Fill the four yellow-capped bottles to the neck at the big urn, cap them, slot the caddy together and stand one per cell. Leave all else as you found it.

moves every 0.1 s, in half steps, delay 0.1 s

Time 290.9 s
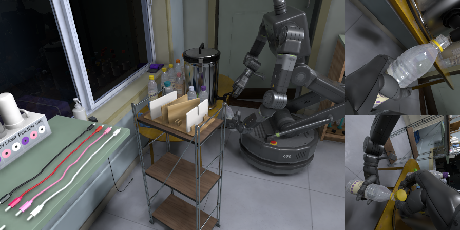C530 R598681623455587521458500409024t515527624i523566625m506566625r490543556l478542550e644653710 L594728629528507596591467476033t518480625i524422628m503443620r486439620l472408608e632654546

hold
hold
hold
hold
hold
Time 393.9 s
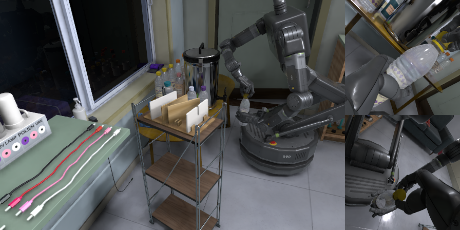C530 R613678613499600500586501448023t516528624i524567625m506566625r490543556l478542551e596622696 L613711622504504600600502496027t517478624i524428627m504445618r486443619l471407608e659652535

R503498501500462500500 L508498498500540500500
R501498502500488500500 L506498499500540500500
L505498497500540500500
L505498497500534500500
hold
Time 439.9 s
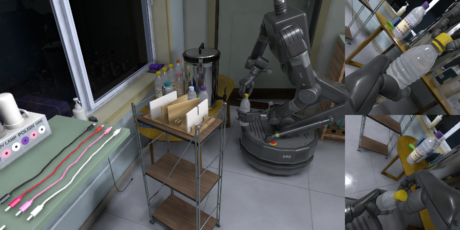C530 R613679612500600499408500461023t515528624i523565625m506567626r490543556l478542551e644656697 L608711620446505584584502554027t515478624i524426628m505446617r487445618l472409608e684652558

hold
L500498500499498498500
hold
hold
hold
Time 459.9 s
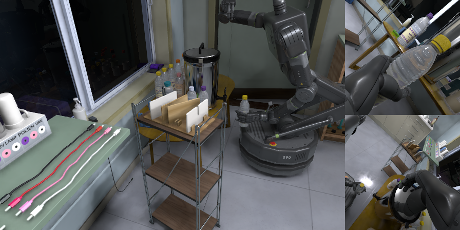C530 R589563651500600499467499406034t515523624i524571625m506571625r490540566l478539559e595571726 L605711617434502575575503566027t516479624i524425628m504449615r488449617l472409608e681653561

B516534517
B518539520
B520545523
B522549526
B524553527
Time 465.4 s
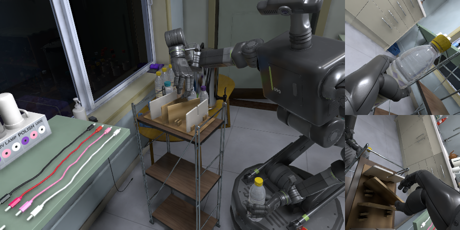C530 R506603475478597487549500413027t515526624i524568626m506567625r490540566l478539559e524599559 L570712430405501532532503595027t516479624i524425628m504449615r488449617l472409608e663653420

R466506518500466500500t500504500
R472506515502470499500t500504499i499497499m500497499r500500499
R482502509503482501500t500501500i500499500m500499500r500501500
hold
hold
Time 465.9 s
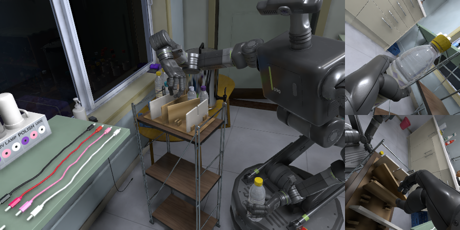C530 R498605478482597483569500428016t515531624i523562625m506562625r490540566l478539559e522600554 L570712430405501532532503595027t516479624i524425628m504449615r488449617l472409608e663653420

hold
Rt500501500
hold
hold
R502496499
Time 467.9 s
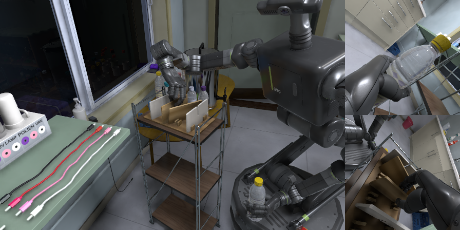C530 R498615479481597482570501428016t515531624i524562626m506562626r490541566l478539559e525604558 L570712430405501532532503595027t516479624i524425628m504449615r488449617l472409608e663653420

Rt501512498i497492497m498492496
Rt502516495
Rt503516495i498492497m499492496
Rt503517493i499492497m500492496
Rt503518492
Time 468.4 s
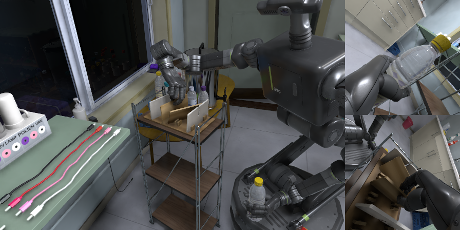C530 R498615479481597482570501428002t516540623i521557624m504557623r490541566l478539559e525604558 L570712430405501532532503595027t516479624i524425628m504449615r488449617l472409608e663653420

Rt502519491
hold
hold
hold
R502484499
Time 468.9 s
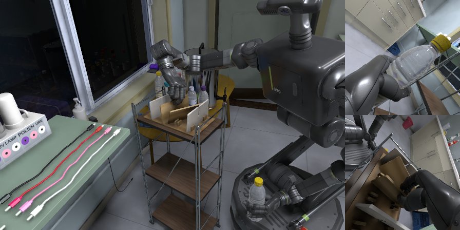C530 R498615479481597482570501428000t517541622i521558624m504556622r490541566l478539559e525604558 L570712430405501532532503595027t516479624i524425628m504449615r488449617l472409608e663653420

R504470498
R504458498
R502454499
R502456499
R504460498
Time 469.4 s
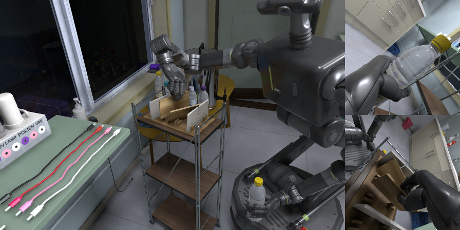C530 R498609479481597482570501428000t517542622i521558624m504556622r490541566l478539559e523602556 L570712430405501532532503595027t516479624i524425628m504449615r488449617l472409608e663653420

R504476498
R502488499500502500500
hold
hold
hold
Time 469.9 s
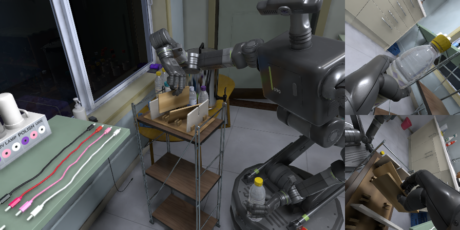C530 R498604479481597482569501428000t517542622i521558624m504556622r490541566l478539559e522600555 L570712430405501532532503595027t516479624i524425628m504449615r488449617l472409608e663653420

R504490498 L502490499
R504472500e504484491 L499474498498500501500e503480505
R504450500499500503500e509470484 L496456497e501460511
R505438502e515458481 L496442497e502446512
R504444500e514460479 L503444501e509444513
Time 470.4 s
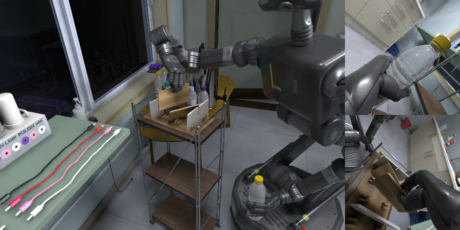C530 R498599479480596482569501428000t517542622i521558624m504556622r490541566l478539559e522597553 L569707430405500532532504595027t516479624i524425628m504449615r488449617l472409608e663650421

R502454499e512462480 L504450500e508448511
R498468496502500499500e515466485 L504462503501500497500e499454512
R498488496e511484487 L505484502502500495500e496472509
R499500498502500499500 Le497488506
hold
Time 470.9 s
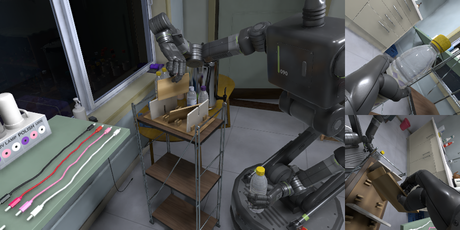C530 R499589479480596482569501428000t517542622i521558624m504556622r490541566l478539559e525589549 L570697430405501532532503595027t516479624i524425628m504449615r488449617l472409608e663638424

L500496500
hold
R504494498
R500492504500502500500
R491488516500510500500e505482527
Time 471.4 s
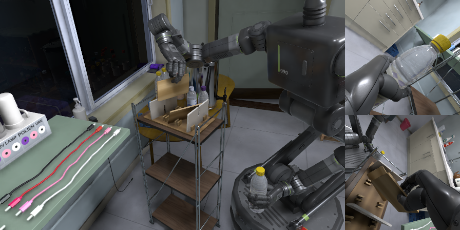C530 R498590479480597483569501428000t517542622i521558624m504556622r490541566l478539559e525589549 L570698430405502532532503595027t516479624i524425628m504449615r488449617l472409608e663638424

R481480533500520500500e511470546
R474474545498530501500
R471470552497534499500
R467470558497538499500
R464474564500540500500
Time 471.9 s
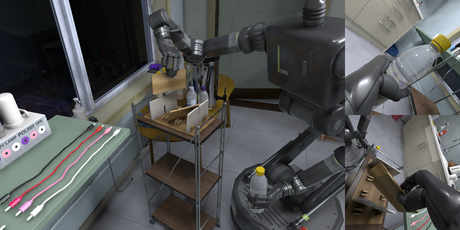C530 R494587486478596485558501418000t518542622i521559624m504556622r490541566l478539559e528584557 L570698430405502532532503595027t516479624i524425628m504449615r488449617l472409608e664638424

R463482572500540500500
R464492573500540500500
R464502578498542501500
R465510580498542501500
R467514583500540500500
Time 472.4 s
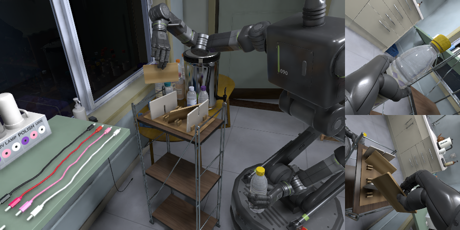C530 R485583505475597493524499403000t518542621i521559624m504556622r490541566l478539559e536580569 L570698430405501532532503595027t516479624i524425628m504449615r488449617l472409608e664638424

R466516581500540500500
R464518582501542502500
R466520581501542502500e550472544
R468520580500540500500
R471522574500540500500e546466535
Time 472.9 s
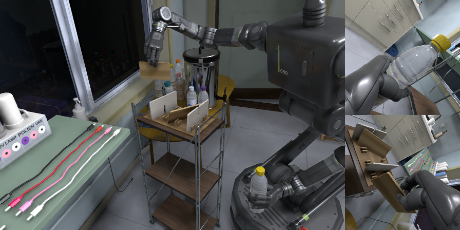C530 R476588526474596501490499401000t518542621i521559624m504556622r490541566l478539559e549575581 L570698430405501532532503595027t516479624i524425628m504449615r488449617l472409608e664638424

R476524562500536500500e538486525
R482528552500534500500e527518513
R488538549498536501500e522554502
R493550547500538500500
R498554547500540500500
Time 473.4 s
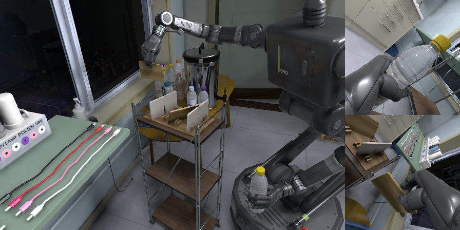C530 R471595542475597508460497408000t518542621i521559624m504556622r490541566l478539559e557575586 L570698430405501532532503595027t516479624i524425628m504449615r488449617l472409608e664638424

R500556543500540500500
R500558543500542500500
R502560542500542500500
R499558541500540500500
R501560540500540500500
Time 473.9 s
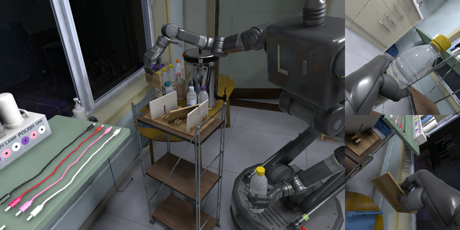C530 R471609553480597515431497428000t518542621i521559624m504556622r490541566l478539559e564591585 L570698430405501532532503595027t516479624i524425628m504449615r488449617l472409608e664638424

R499560541500540500500
R502560542500542500500
R502560542500542500500
R506564542500542500500
R515570542500540500500
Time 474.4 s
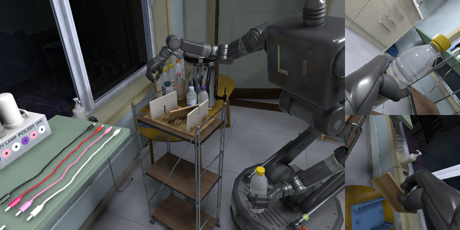C530 R471625564486597520411496455000t518542621i521559624m504556622r490541566l478539559e571600582 L570698430405501532532503595027t516479624i524425628m504449615r488449617l472409608e664638424

R522576542500540500500
R532580544500540500500
R539584543500540500500
R542584541500538500500
R540578538500536500500
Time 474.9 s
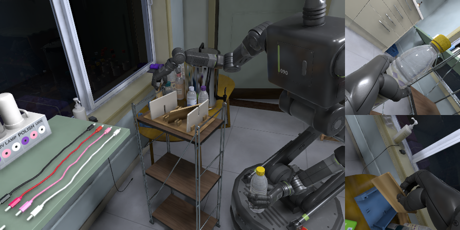C530 R478644575494597522401496488000t518542621i521559624m504556622r490541566l478539559e580611578 L570698430405501532532503595027t516479624i524425628m504449615r488449617l472409608e664638424

R535568531500530500500
R529556525502524499500
R517534516502516499500
hold
hold
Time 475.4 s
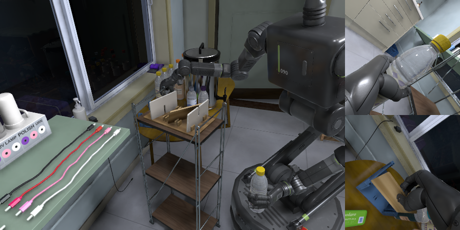C530 R486659582499597523401496511000t518542621i521559624m504556622r490541566l478539559e588620571 L570698430405501532532503595027t516479624i524425628m504449615r488449617l472409608e664638424

hold
hold
hold
hold
R496498497
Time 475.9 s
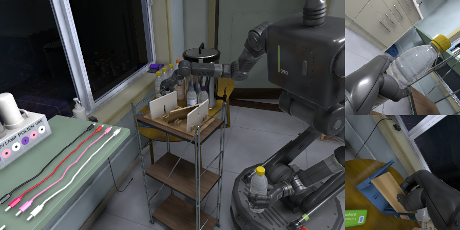C530 R486660583500597523401497512000t518542621i521559624m504556622r490541566l478539559e588620571 L570698430405501532532503595027t516479624i524425628m504449615r488449617l472409608e664638424

hold
hold
hold
R500504500503498501500
R501512502504496500500
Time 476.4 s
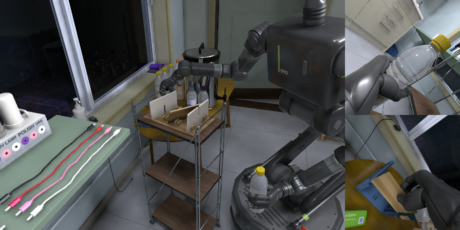C530 R486660583499597523401497512000t518542621i521559624m504556622r490541566l478539559e588620571 L570698430405501532532503595027t516479624i524425628m504449615r488449617l472409608e664638424

R501516502504494500500
R500512500504496500500
R499506498
hold
hold
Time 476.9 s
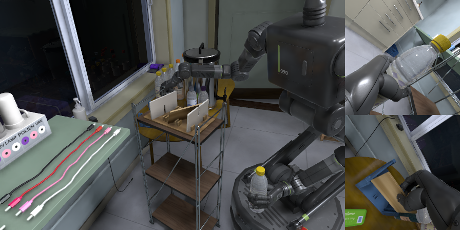C530 R486663583499596526400496509000t518542621i521559624m504556622r490541566l478539559e588620571 L570698430405501532532503595027t516479624i524425628m504449615r488449617l472409608e664638424

hold
R500498500
hold
hold
R500500500
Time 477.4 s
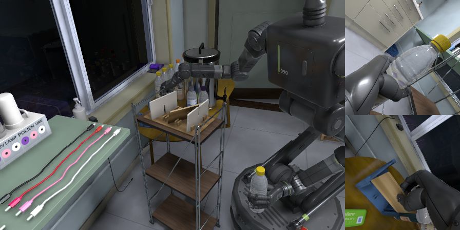C530 R486663583499596526400496509000t518542621i521559624m504556622r490541566l478539559e588620571 L570698430405501532532503595027t516479624i524425628m504449615r488449617l472409608e664638424

hold
hold
hold
hold
R502498499
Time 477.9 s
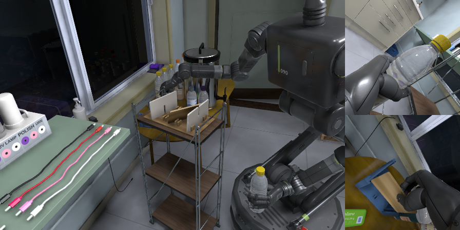C530 R486663584499596526400496509000t518542621i521559624m504556622r490541566l478539559e588620571 L570698430405501532532503595027t516479624i524425628m504449615r488449617l472409608e664638424

hold
hold
hold
R501498497502500499500
hold
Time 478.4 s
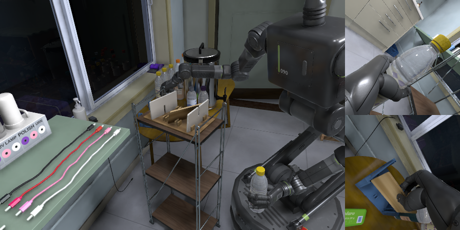C530 R486663584499596526400496509000t518542621i521559624m504556622r490541566l478539559e589620571 L570698430405501532532503595027t516479624i524425628m504449615r488449617l472409608e664638424

R501500497
R499502498
R500504500
R500506500
R501506497
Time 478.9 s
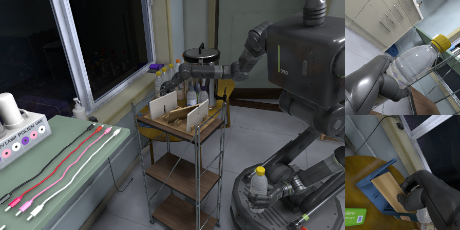C530 R486664584499596527400496509000t518542621i521559624m504556622r490541566l478539559e588620571 L570698430405501532532503595027t516479624i524425628m504449615r488449617l472409608e664638424

R501508497
hold
hold
hold
R500502500
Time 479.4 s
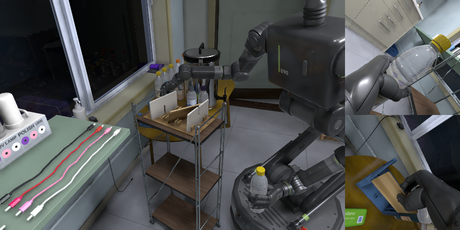C530 R486665584499596527400496509000t518543621i521559624m504556622r490541566l478539559e588621570 L570698430405501532532503595027t516479624i524425628m504449615r488449617l472409608e664638424

R500498500497498499500
R499496503
R499494503496498500500
R498494501497500499500
hold
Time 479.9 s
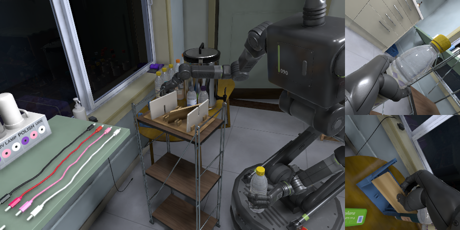C530 R486665584499597525400497508000t518543621i521559624m504556622r490541566l478539559e588620571 L570698430405501532532503595027t516479624i524425628m504449615r488449617l472409608e664638424

hold
hold
hold
R499494498
hold
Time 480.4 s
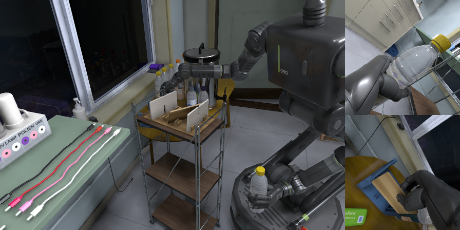C530 R486664584499597525400497508000t518543621i521559624m504556622r490541566l478539559e588620571 L570698430405501532532503595027t516479624i524425628m504449615r488449617l472409608e664638424

hold
hold
R500496500501498502500
R502496499502496504500
R502498499500496504500
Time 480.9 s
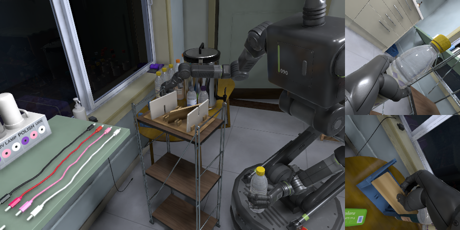C530 R486664584499597525400497508000t518543621i521559624m504556622r490541566l478539559e588620572 L570698430405501532532503595027t516479624i524425628m504449615r488449617l472409608e664638424

R501500497500496504500
R501502497
R501504497
R501508497
R501510497
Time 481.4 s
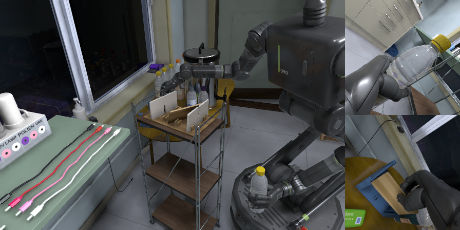C530 R486664584495597526400494505000t518543621i521559624m504556622r490541566l478539559e590620572 L570698430405501532532503595027t516479624i524425628m504449615r488449617l472409608e664638424

R500508496
R499506498
hold
hold
hold
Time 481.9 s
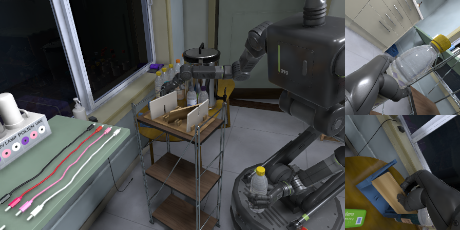C530 R486666584495597526400494505000t518543621i521559624m504556622r490541566l478539559e590620571 L570698430405501532532503595027t516479624i524425628m504449615r488449617l472409608e664638424

R501502497501500502500
R503498496
R503496496501498502500
R503494496501498502500
hold
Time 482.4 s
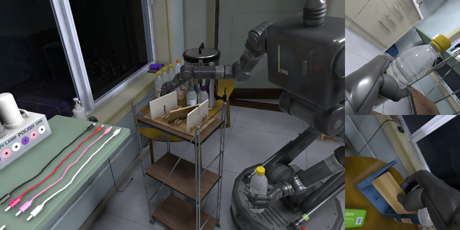C530 R486666584495596526400493505000t518543621i521559624m504556622r490541566l478539559e591620571 L570698430405501532532503595027t516479624i524425628m504449615r488449617l472409608e664638424

R499494498501500502500
R499494498
hold
hold
hold
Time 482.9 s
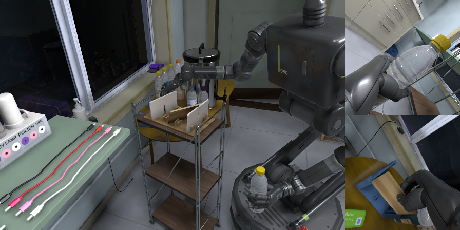C530 R486665584493596526400492504000t518543621i521559624m504556622r490541566l478539559e591621571 L570698430405501532532503595027t516479624i524425628m504449615r488449617l472409608e664638424

hold
hold
R499498498
R499500498
hold
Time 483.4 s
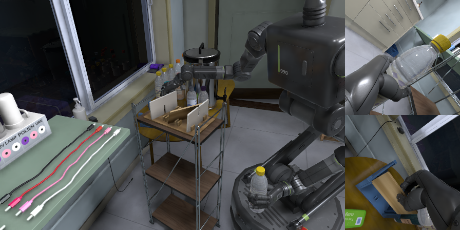C530 R486665584493596526400492504000t518543621i521559624m504556622r490541566l478539559e591621571 L570698430405501532532503595027t516479624i524425628m504449615r488449617l472409608e664638424

R499502498
hold
R499502498499500498500
hold
hold
